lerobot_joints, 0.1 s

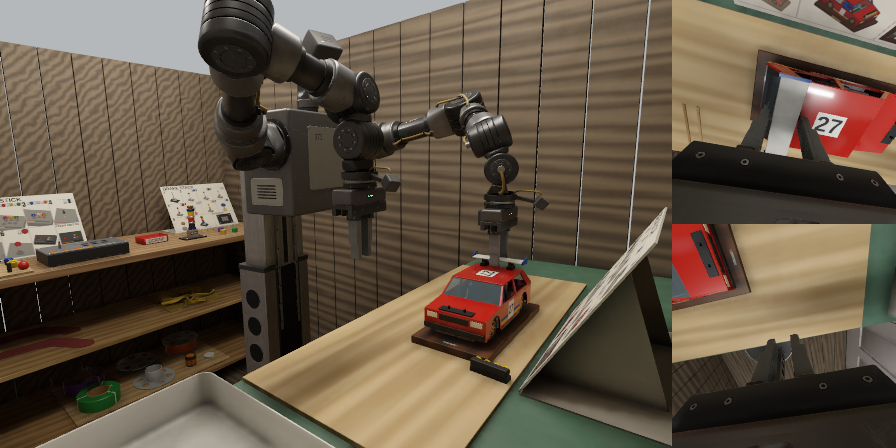R joints 122 43 -120 135 -69 11 3, 398 -283 1046, 0 0 -100, -9 -100 0, 19. L joints 104 -2 -118 74 -66 20 -20, 578 36 981, 1 0 -100, -11 -99 0, 40. Torso joints 779. Base. Camera 787 -906 1215, -58 80 -16, 82 58 -3
{"right_j1.pos": 121.8, "right_j2.pos": 42.7, "right_j3.pos": -120.1, "right_j4.pos": 135.0, "right_j5.pos": -68.7, "right_j6.pos": 11.0, "right_j7.pos": 3.3, "right_grip.pos": 18, "left_j1.pos": 103.5, "left_j2.pos": -1.6, "left_j3.pos": -117.7, "left_j4.pos": 74.1, "left_j5.pos": -66.2, "left_j6.pos": 20.1, "left_j7.pos": -19.5, "left_grip.pos": 37, "t1.pos": 779.0, "forward.pos": 0.0, "left.pos": 0.0, "turn_left.pos": 0.0}

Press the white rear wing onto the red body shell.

{"right_j1.pos": 121.7, "right_j2.pos": 42.7, "right_j3.pos": -120.1, "right_j4.pos": 134.9, "right_j5.pos": -68.7, "right_j6.pos": 11.0, "right_j7.pos": 3.2, "right_grip.pos": 18, "left_j1.pos": 103.6, "left_j2.pos": -1.5, "left_j3.pos": -117.6, "left_j4.pos": 74.0, "left_j5.pos": -66.2, "left_j6.pos": 20.2, "left_j7.pos": -19.6, "left_grip.pos": 38, "t1.pos": 779.1, "forward.pos": -0.1, "left.pos": 0.0, "turn_left.pos": 0.0}
